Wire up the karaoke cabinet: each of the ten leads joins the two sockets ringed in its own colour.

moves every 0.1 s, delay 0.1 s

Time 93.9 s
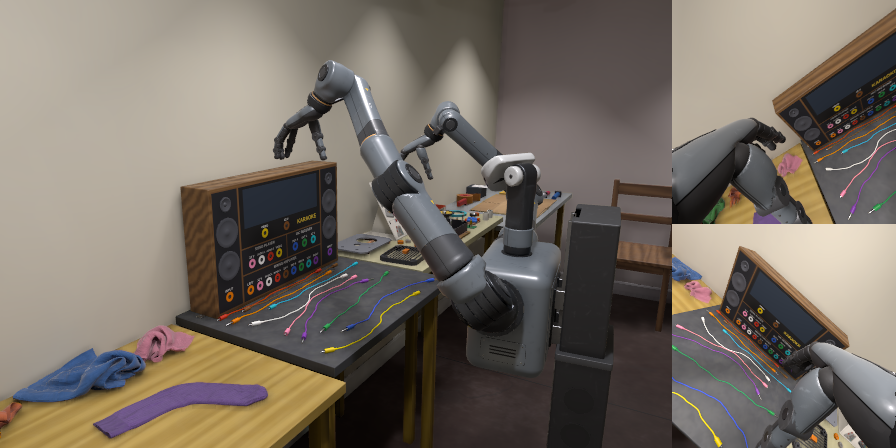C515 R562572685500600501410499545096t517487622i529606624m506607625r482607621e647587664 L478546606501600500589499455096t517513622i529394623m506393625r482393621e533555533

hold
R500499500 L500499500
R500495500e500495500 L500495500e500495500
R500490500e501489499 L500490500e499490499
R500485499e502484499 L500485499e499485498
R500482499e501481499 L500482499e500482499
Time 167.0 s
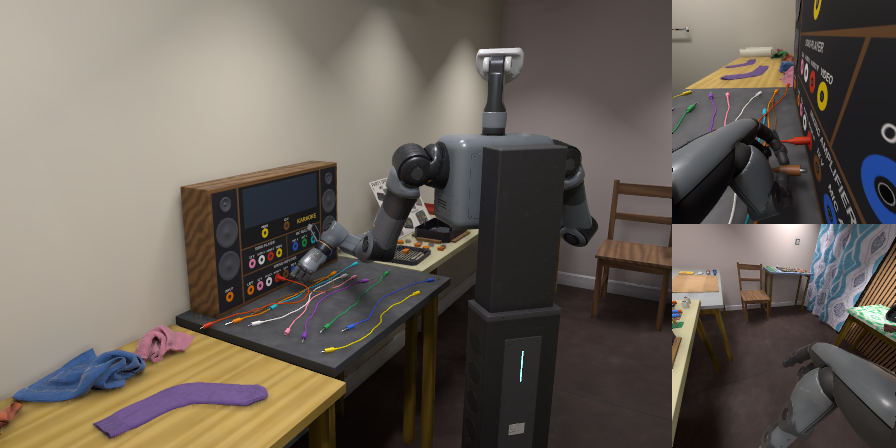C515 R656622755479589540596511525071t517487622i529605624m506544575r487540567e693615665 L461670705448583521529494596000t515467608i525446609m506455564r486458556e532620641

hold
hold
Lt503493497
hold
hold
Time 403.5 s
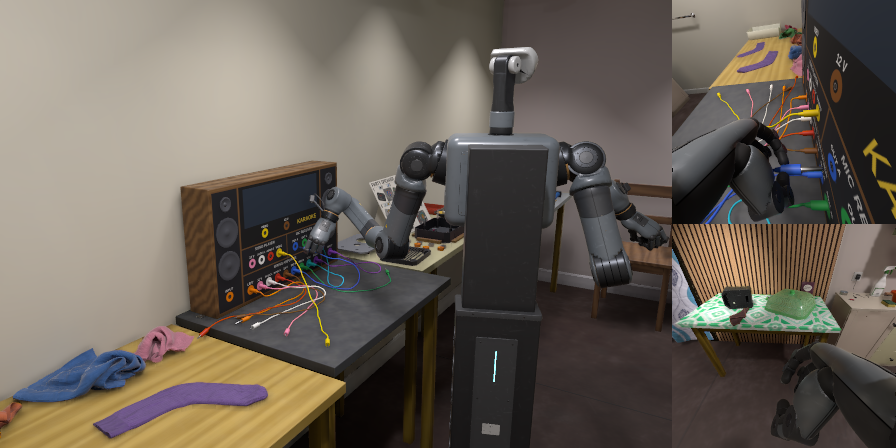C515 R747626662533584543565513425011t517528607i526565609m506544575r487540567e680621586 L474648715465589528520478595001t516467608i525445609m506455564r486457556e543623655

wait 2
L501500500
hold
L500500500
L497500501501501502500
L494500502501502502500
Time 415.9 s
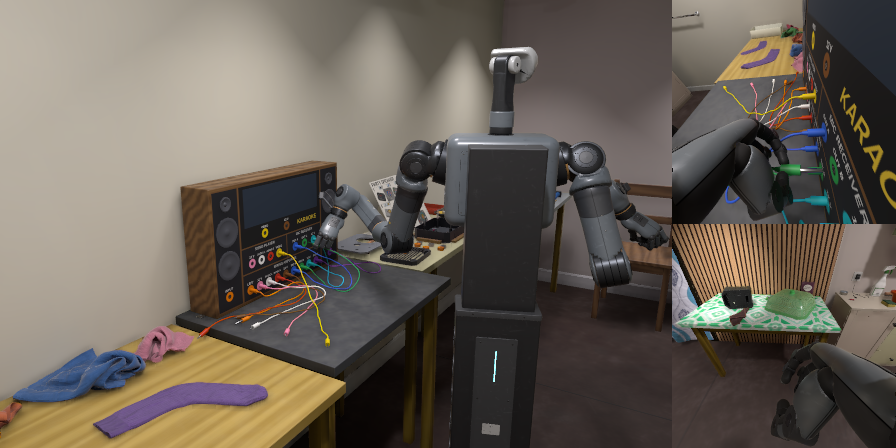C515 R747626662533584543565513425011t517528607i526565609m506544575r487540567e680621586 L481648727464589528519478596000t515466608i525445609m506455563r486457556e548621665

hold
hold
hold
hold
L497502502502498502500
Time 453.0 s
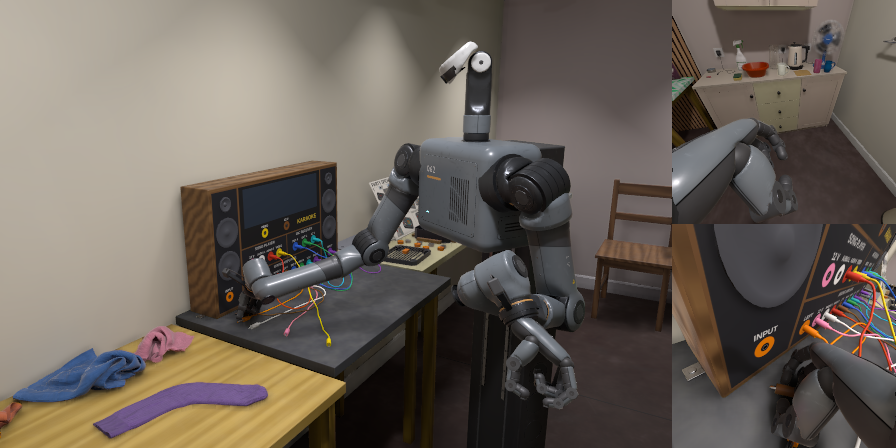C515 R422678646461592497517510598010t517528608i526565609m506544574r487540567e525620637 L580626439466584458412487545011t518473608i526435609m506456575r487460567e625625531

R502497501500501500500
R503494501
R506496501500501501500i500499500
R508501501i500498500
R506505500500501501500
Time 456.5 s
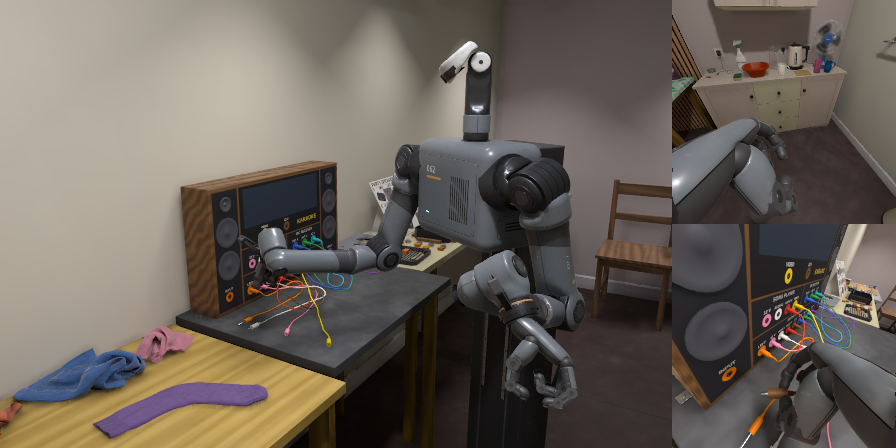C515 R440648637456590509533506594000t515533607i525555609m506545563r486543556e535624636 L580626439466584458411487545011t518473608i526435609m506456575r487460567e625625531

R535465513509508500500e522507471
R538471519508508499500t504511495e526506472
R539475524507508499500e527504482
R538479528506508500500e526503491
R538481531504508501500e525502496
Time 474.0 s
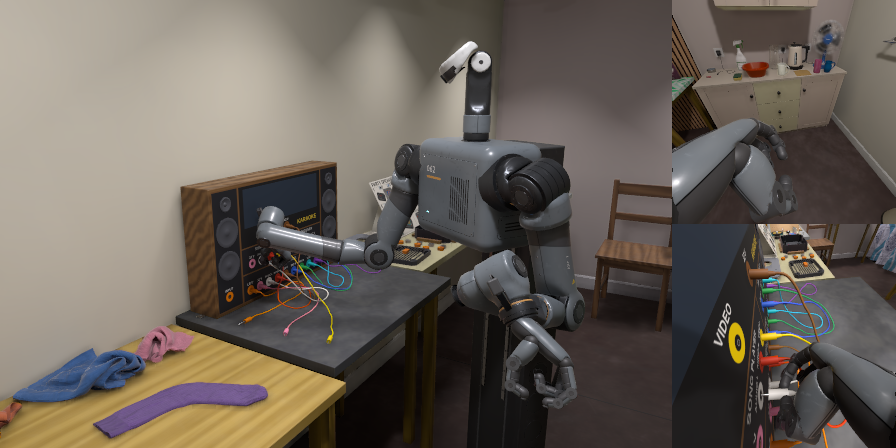C515 R440647682444578526577539551000t514534607i525555609m506545563r486543556e531622636 L580626439466584458412487545011t518473608i526435609m506456575r487460567e625625531

R498497501501500502500
hold
R499498501
hold
hold
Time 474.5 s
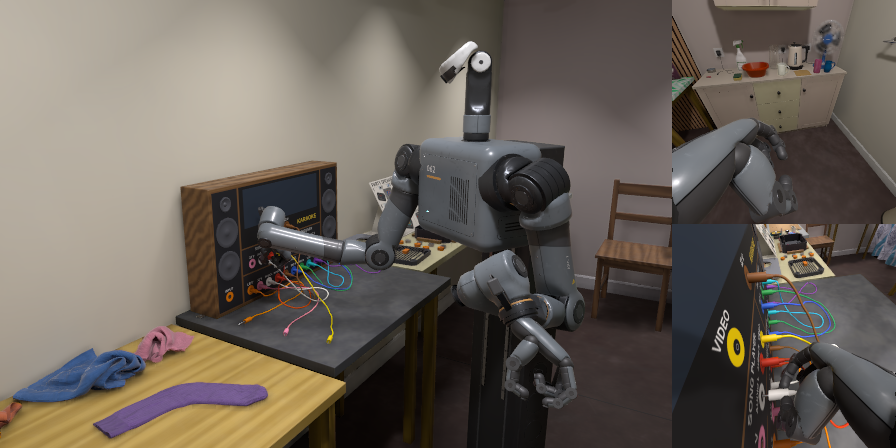C515 R440646682442577527576540551000t514534607i525555609m506545563r486543556e532623635 L580626439466584458412487545011t518473608i526435609m506456575r487460567e625625531

hold
R498497502t505515493i499486491
R496496502500501500500t507521488i499481486r500500501
R494496502t507522487i498480485
R493498501501501501500t507522487i498479484
R493497501501501501500
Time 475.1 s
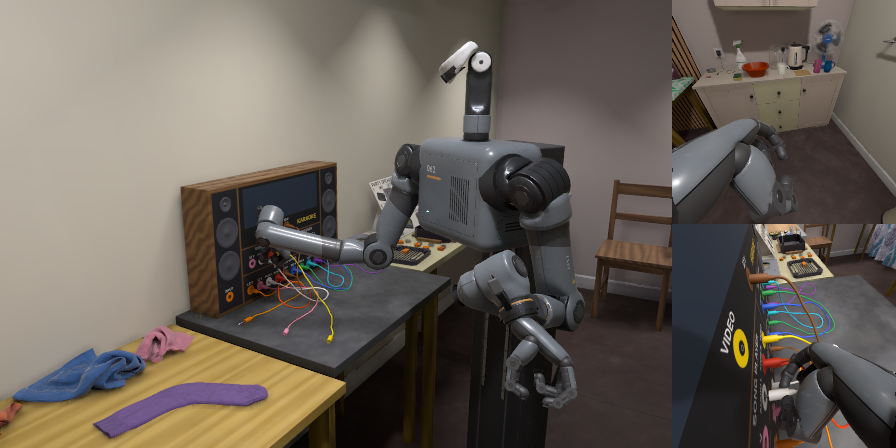C515 R440646683443577528577539550000t513535607i525555609m506545563r486543557e530622635 L580626439466584458412487545011t518473608i526435609m506456575r487460567e625625531

R492497502e491497496
R491498503500501501500e490497493
R489498502e489496494 L499500500
R489499502
R490499502
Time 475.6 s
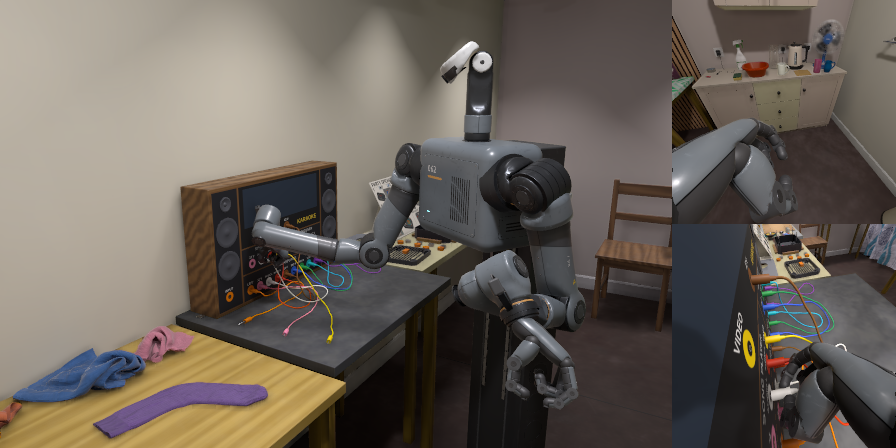C515 R438646684444577530579540547000t511537606i525556609m506545563r486543557e527621633 L580626439466584458412486545011t518473608i526435609m506456575r487460567e625625531

hold
R490499502
hold
hold
R496499500t510518490i498478484r500500499
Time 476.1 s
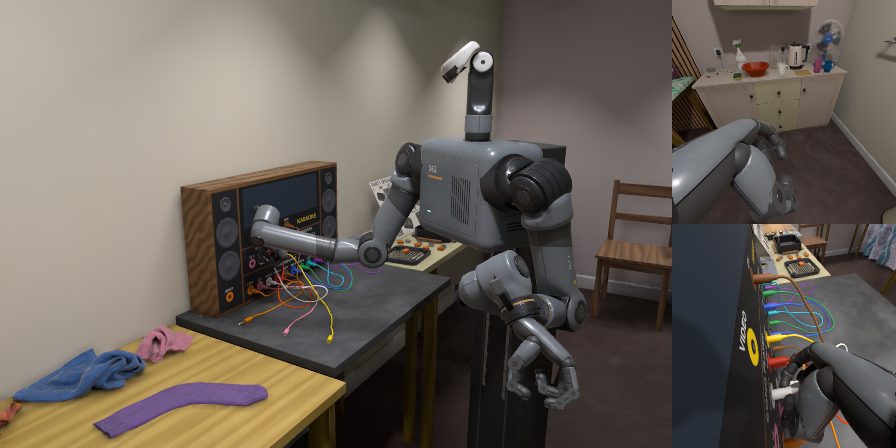C515 R437646684444577530579540547000t511538605i525556609m506545563r486543557e526621633 L580626439466584458412486545011t518473608i526435609m506456575r487460567e625625531

R500500499t508512494i499484489m500499503r500499501
R501500499t505500499i500498496m500498507r500498506
R500499499t504492501i501508499m500500508
R499497499t504491502i501509500m500499508r500499506
R500495499t505490503i501508501m500500507r500499507
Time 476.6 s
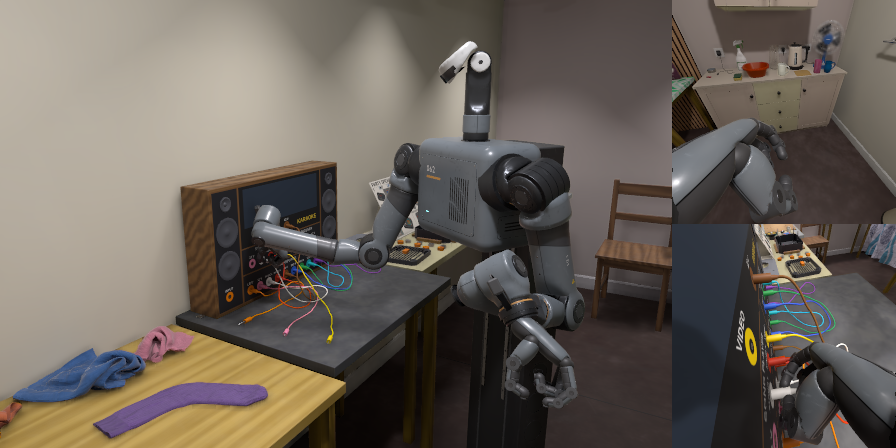C515 R437645683443576530578540548000t513535606i525558608m506544569r487541562e527621632 L580626439466584457411487545011t518473608i526435609m506456575r487460567e625625531

R503492499t503496501i501505500m500500505r500500506
R507490498i500501500m500501502r500500505 L499499501
R512488494500498499500i500499500m500500499r500500501
R516487489500495499500r500500498
R518488487501490498500i500499500 L501500499
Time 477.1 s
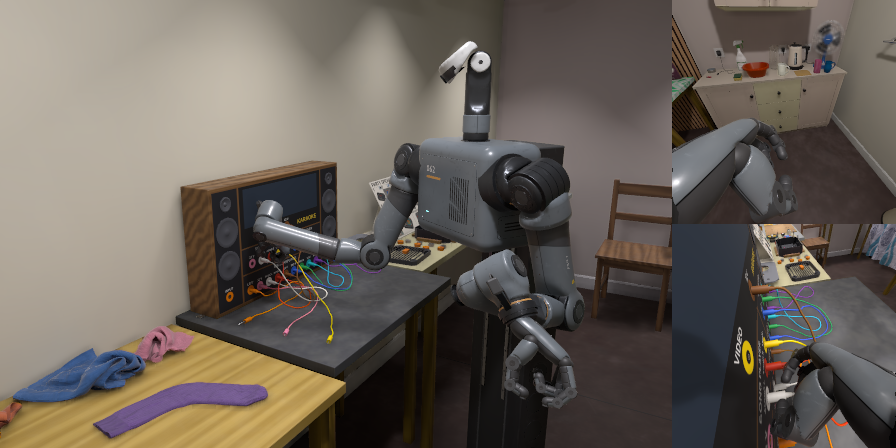C515 R440641682443577529578539549011t518528607i526566609m506544576r487540569e529622632 L580626439466584457411487545011t518473608i526435609m506456575r487460567e625625531

R519490488502486496500
R519492488503485495500
R518494487504485495500
R516497486506485494500
R514499484507484494500e525504508
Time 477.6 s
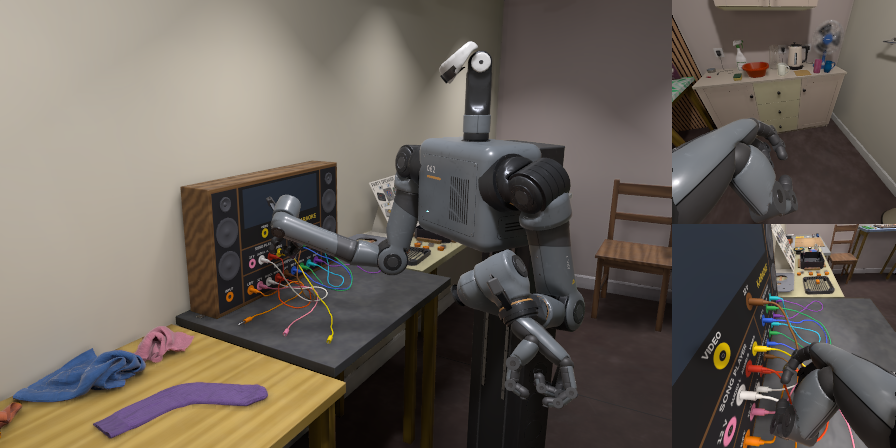C515 R451636675442580519566532569010t518528607i526565609m506544575r487540567e542626632 L580626439466584458412487545011t518473608i526435609m506456575r487460567e625625531

R510502482508484495500e524502509
R507504481508485495500e521501507
R504507480508485495500e519500507
R501509480509485496500e517500509
R498510480508484497500e515498516
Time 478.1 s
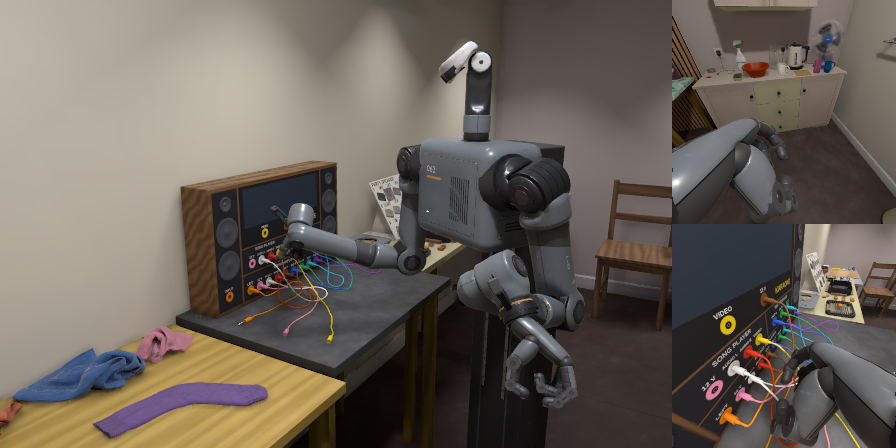C515 R456637664446583515544513589010t518528607i526565609m506544575r487540567e554627636 L580626439466584458412487545011t518473608i526435609m506456575r487460567e625625531

R497510481507484498500e513496524 L500500500
R496511482505484498500e510494526
R495512483504483498500e509495520
R495513482502483499500e509496514
R494513482501483499500e508496511
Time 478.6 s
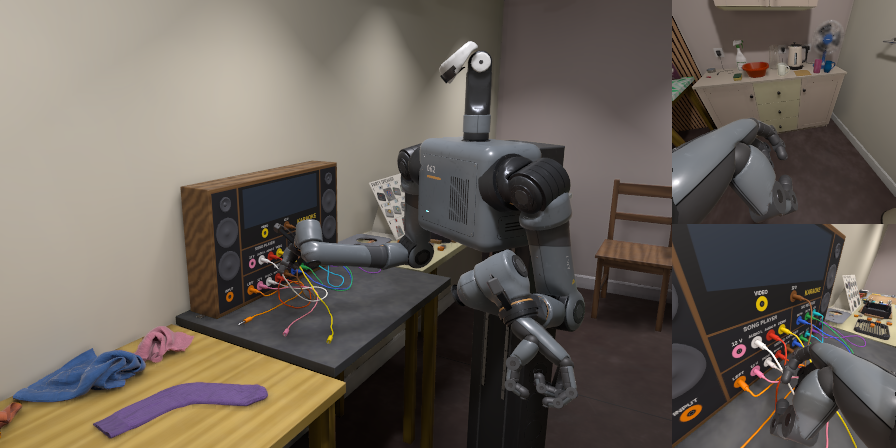C515 R454643653446584509515499599010t518528607i526565609m506544575r487540567e561625647 L580626439466584457412487545011t518473608i526435609m506456575r487460567e625625531

R493512483499483498500e506496511
R493514484498483497500
R492514484497483498500
R491515485496483497500
R490515487496482496500
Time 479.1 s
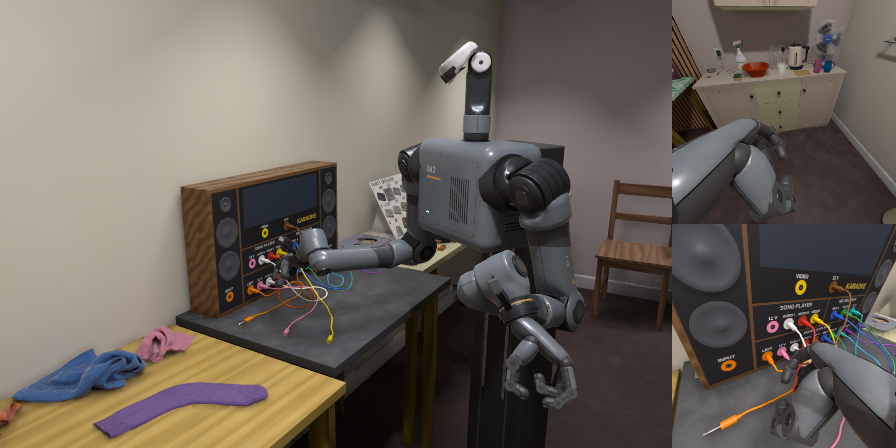C515 R451651643449586491482500598010t518528607i526565609m506544575r487540567e563623653 L580626439466584458412487545011t518473608i526435609m506456575r487460567e625625531

R489516489496482496500
R488517492496483496500e492494515
R487518495497483496500
R486518498498483496500
R485518501499484497500
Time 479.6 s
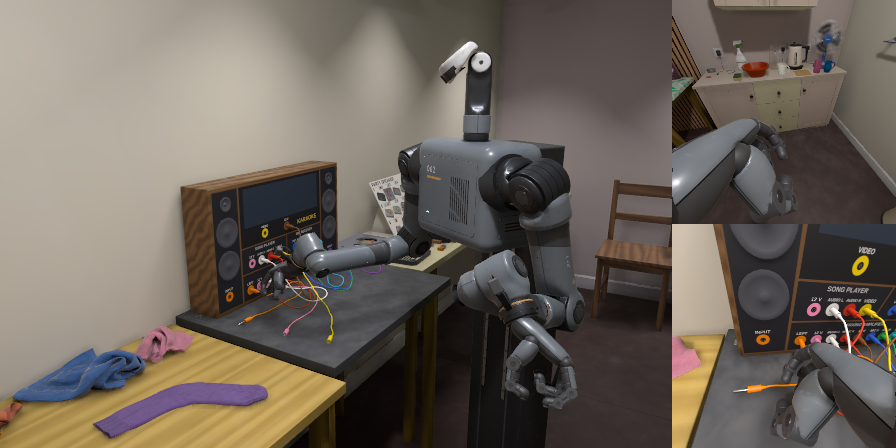C515 R445659637461588472454508588010t518528607i526565609m506544575r487540567e560620660 L580626439466584458412487545011t518473608i526435609m506456575r487460567e625625531

R485517504500485498500
R486516506500487499500
R488514507500492500500
R491512507
R494508505
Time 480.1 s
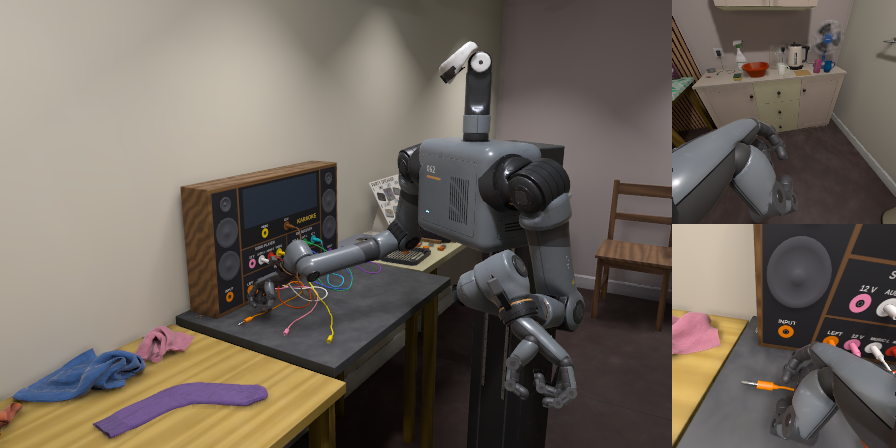C515 R437670638475589462431512572010t518528607i526565609m506544575r487540567e553617665 L580626439466584458412487545011t518473608i526435609m506456575r487460567e625625531

R496504503
R498502501
R499501501
hold
R500500500
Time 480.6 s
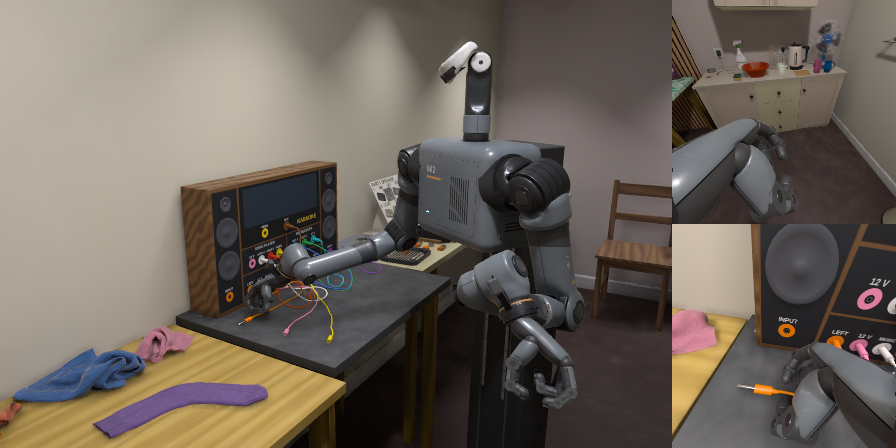C515 R435673640475589462431512572010t518528607i526565609m506544575r487540567e551617665 L580626439466584458412487545011t518473608i526435609m506456575r487460567e625625531

hold
hold
R496502497
R491505494
R489508493500501500500e487502494
R490511494
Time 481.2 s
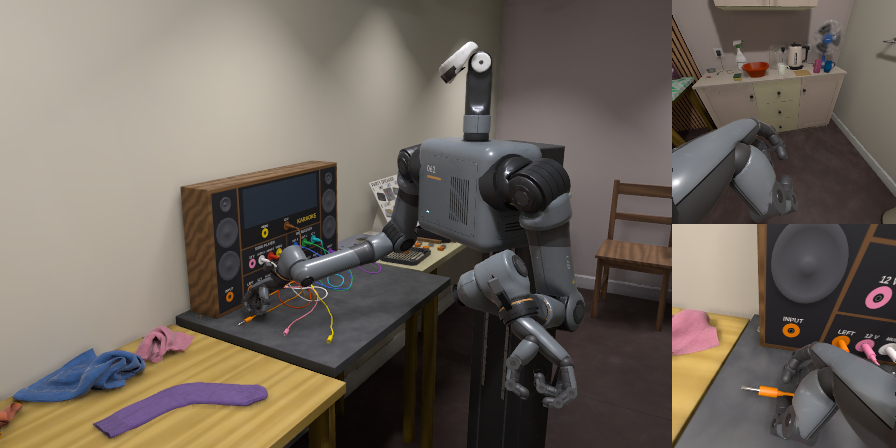C515 R433674638475589462432512572010t518528607i526565609m506544575r487540567e549618663 L580626439466584458412487545011t518473608i526435609m506456575r487460567e625625531

R494512496
R498511498
R500507499
hold
R501504499500500499500t499500500
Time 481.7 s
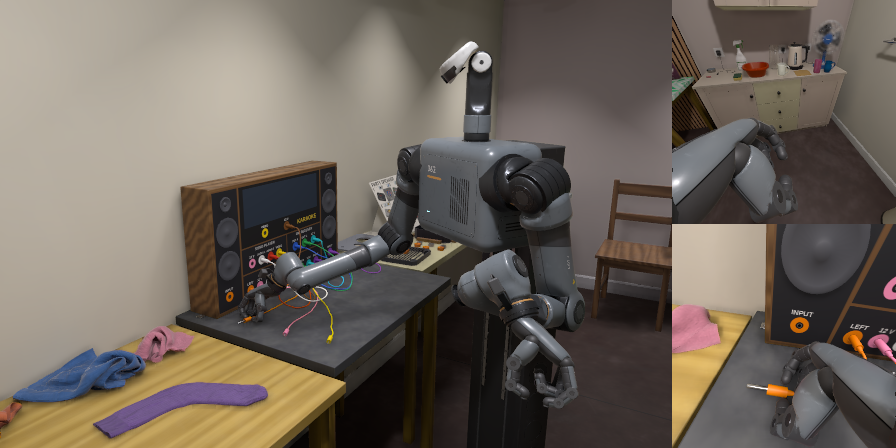C515 R430678637474589462432511572010t518528607i526564608m506544575r487540567e546619660 L580626439466584458412487545011t518473608i526435609m506456575r487460567e625625531

Rt499502500i500498501
Rt500504500i500496501
hold
Rt500503500i500496500
Ri500496500
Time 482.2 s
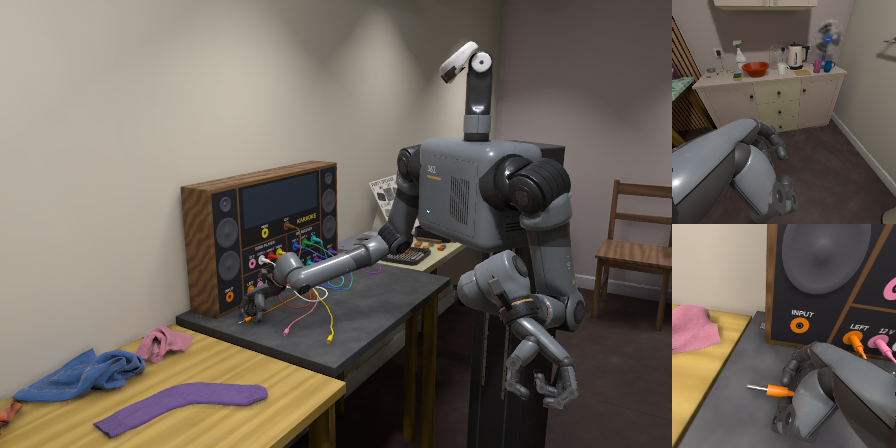C515 R430678637474589463432511573006t518531607i525562609m506544575r487540567e546619660 L580626439466584458412487545011t518473608i526435609m506456575r487460567e625625531

Ri500496500
Rt499502501i499496501
Rt500499500i500499500
Rt500502500i500497499m500500499r500500498
Rt500505498i499495497m500500497r500500497
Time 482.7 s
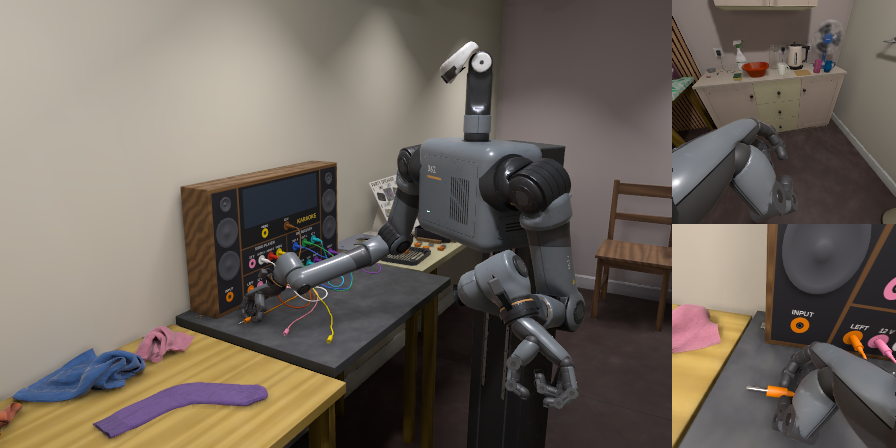C515 R430678637474589462432511573002t518532607i525557609m506544575r487540567e546619660 L580626439466584458412487545011t518473608i526435609m506456575r487460567e625625531

R501504500t500506498r500500497
Rm500500497r500500497
Rm500500497r500500497
Rm500500497r500500497
hold
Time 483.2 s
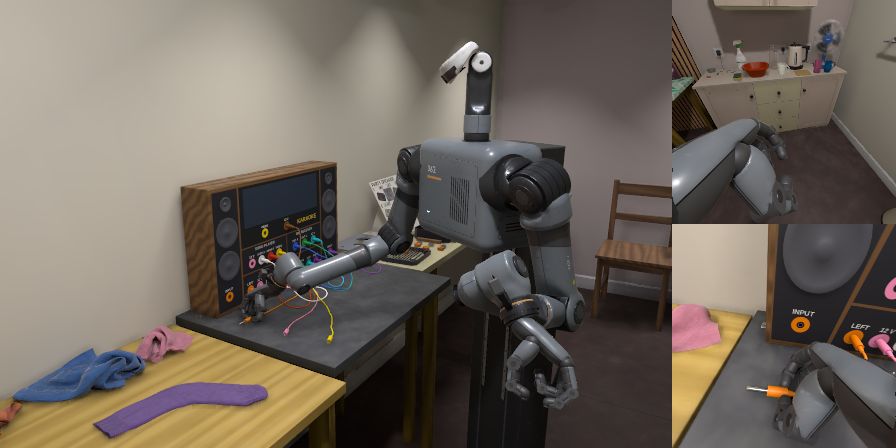C515 R430678636475589462432511572001t518533606i525556608m506544570r487540562e545619660 L580626439466584458412487545011t518473608i526435609m506456575r487460567e625625531

R501502500t501507498i500494497m500500497r500500497
R502497500t501510497i499491496m500500497
R503492500500501499500t501511496i499490495m500500497r500501497
R504488499500504499500t501509497i499492496m500500497
R504489498499507499500t502506498i500494497
R504491498498511498500t502505499i500495498m500501498r500501499
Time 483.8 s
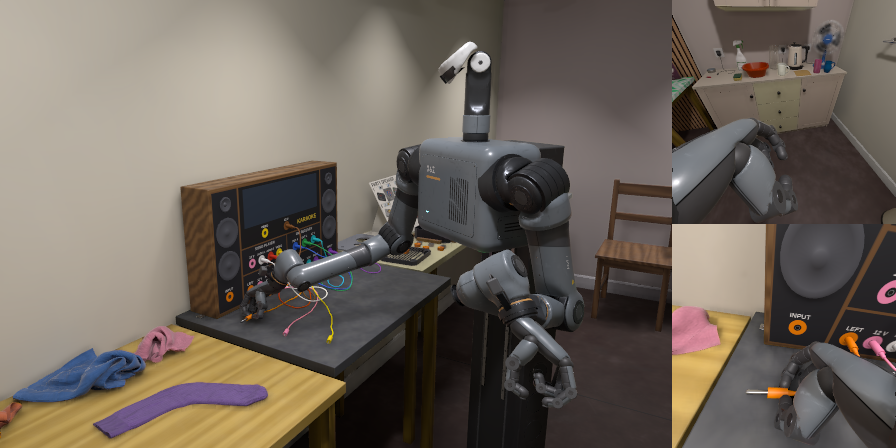C515 R431675636475589463434512574000t516534607i525556608m506544565r487541558e547619661 L580626439466584458412487545011t518473608i526435609m506456575r487460567e625625531

R502492499498515498500
R502494499497516497500t502506498r500501499
R502493498497517496500e493504487
R502493498496517495500
R502494499495517496500t502507497i500493497
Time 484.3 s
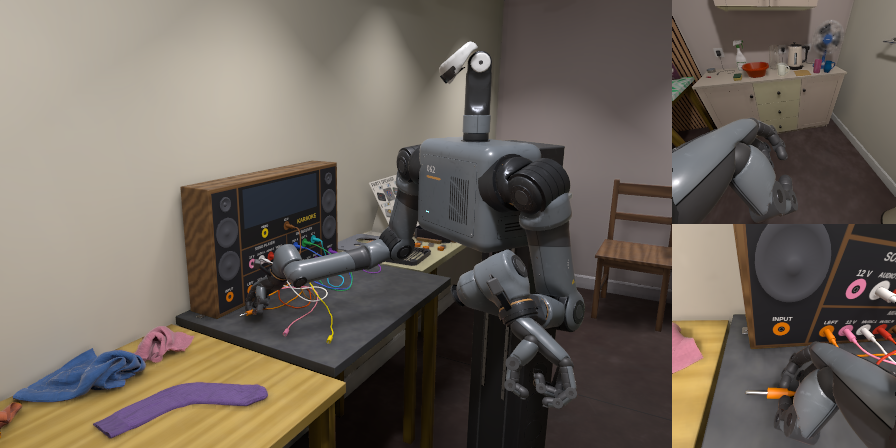C515 R433671636469589466458519589001t516533607i525556609m506545564r486543556e546622654 L580626439466584458412487545011t518473608i526435609m506456575r487460567e625625531

R502494499494516496500t502506498i500495498
R502494498494516496500
R502493499494517497500i500494497
R502493499495517497500
R502494499495517498500
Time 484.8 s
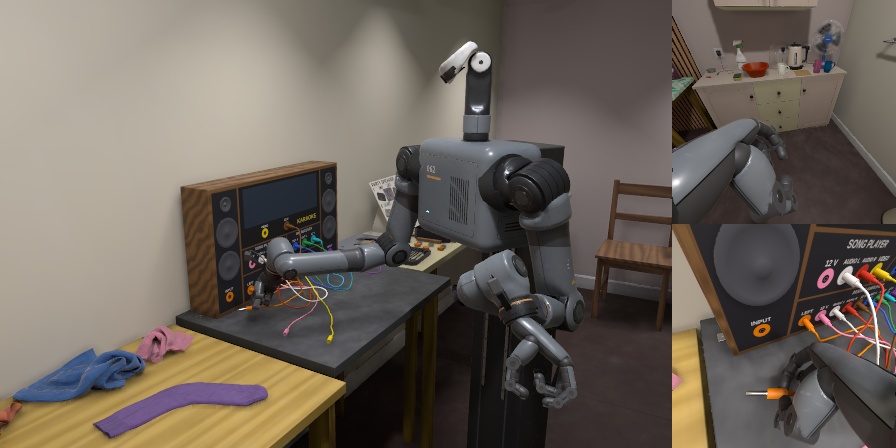C515 R434668635465587467489532594000t516533608i525556609m506545564r486543556e542624645 L580626439466584458412487545011t518473608i526435609m506456575r487460567e625625531

R501494499495517498500
R501493499496517499500
R500493500497517499500
R500494500498517499500e491499491
R499495501499517500500e490498496
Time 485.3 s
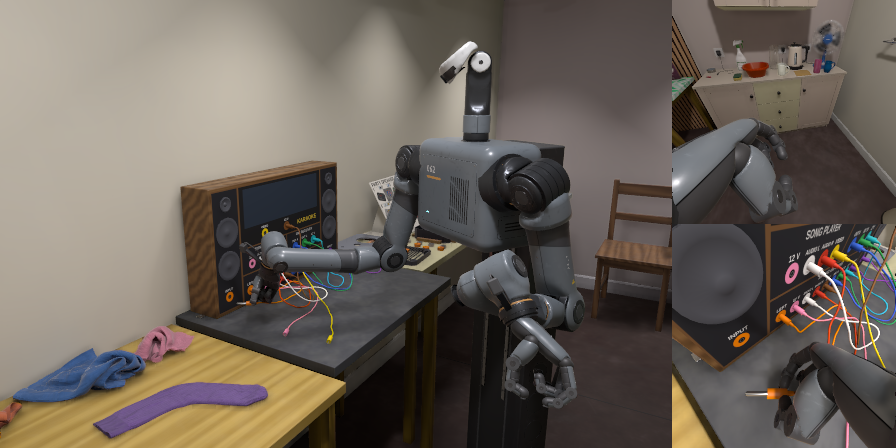C515 R434664635457586472521540589000t516533608i525556609m506545564r486543556e538625637 L580626439466584458412487545011t518473608i526435609m506456575r487460567e625625531

R498496502500517500500e488497495
R497498503501517499500
R496500503501517499500
R496502503501517499500
R496503503501517499500
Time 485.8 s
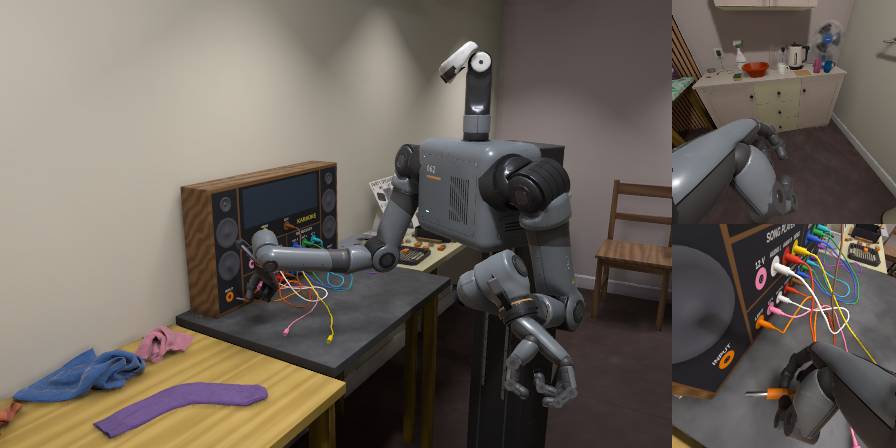C515 R433662637451586487549540577000t516533608i525556609m506545564r486543556e532623632 L580626439466584458412487545011t518473608i526435609m506456575r487460567e625625531

R496504503501517499500
R495504503501516500500
R495504503500515500500
R494504504500512500500
R493504505500509500500
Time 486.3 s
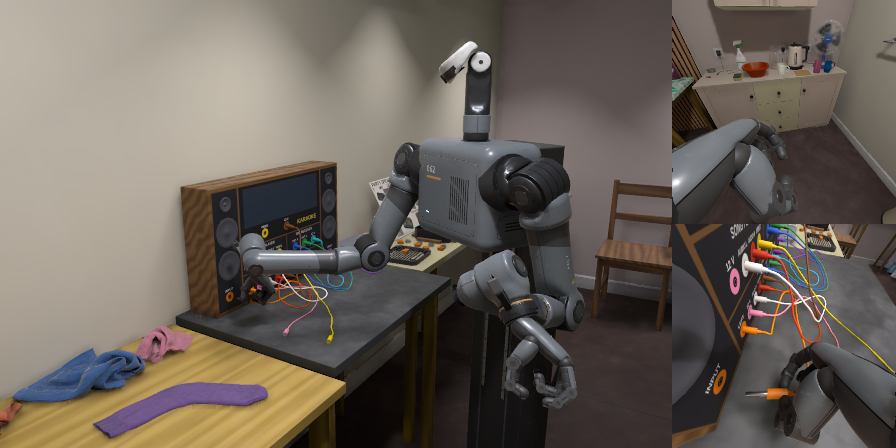C515 R431664639450587502570539561000t516533608i525556609m506545564r486543556e524620626 L580626439466584458412487545011t518473608i526435609m506456575r487460567e625625531

R492504507
R491504508
R492503506
R495501503
R498500501
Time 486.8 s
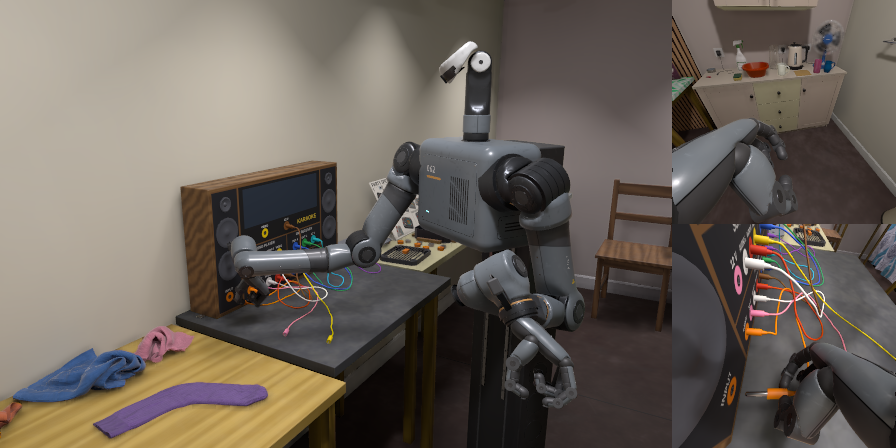C515 R426667643451587507576539553000t516533608i525556609m506545564r486543556e518617625 L580626439466584458412487545011t518473608i526435609m506456575r487460567e625625531

R499499500
hold
R500500500
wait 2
R497501503501504502500
R494502505502506504500
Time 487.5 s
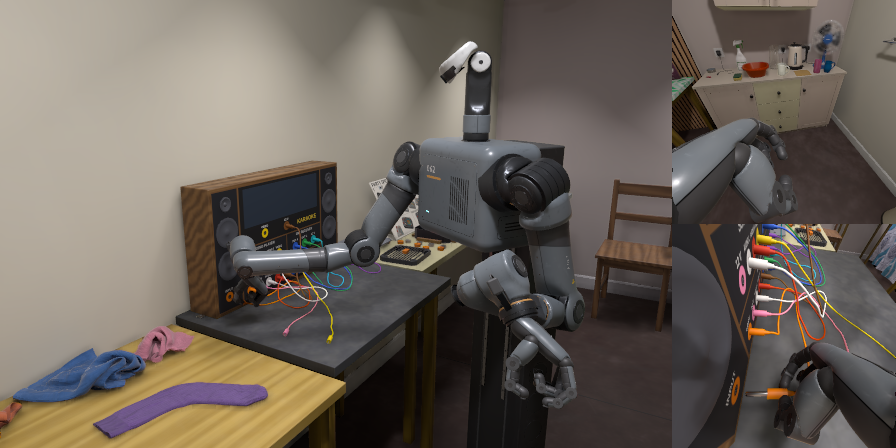C515 R425667643450586508576539552000t516533608i525556609m506545564r486543556e518617626 L580626439466584458412487545011t518473608i526435609m506456575r487460567e625625531

R493501505502504503500
R495500504
R496500502e496498496
R497499502e497498494
R498498501
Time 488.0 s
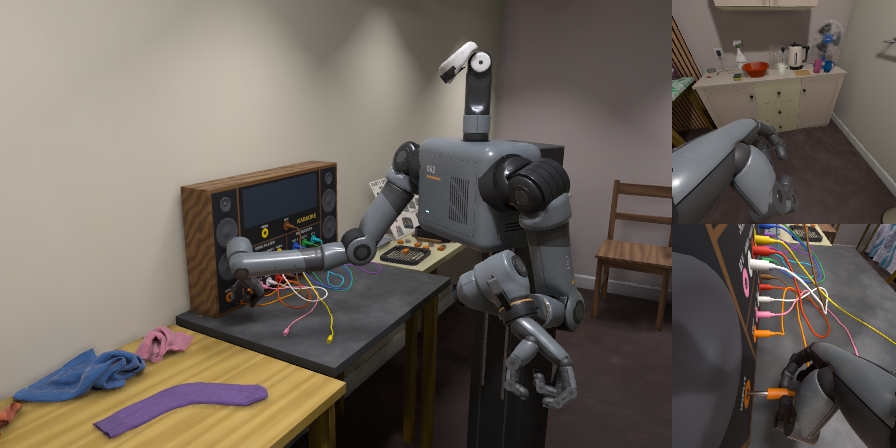C515 R422667645448585512577541549000t516533608i525556609m506545564r486543556e515615625 L580626439466584458412487545011t518473608i526435609m506456575r487460567e625625531

R499498501
R499498502
R499497502
hold
R500498501
